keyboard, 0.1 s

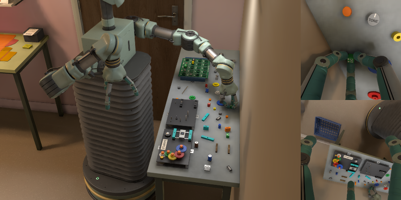R -177 843 1202, 0 100 0, 38 0 92, 142, tips 0 -82 147, 71 41 147, -71 41 147. L 381 1145 1502, 20 98 -4, -98 20 -2, 14, tips 0 15 147, 13 -8 148, -13 -8 148. Base. Camera 1164, -3 59 81, 100 4 0

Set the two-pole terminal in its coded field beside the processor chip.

L> r1 x14 index -1 1 0
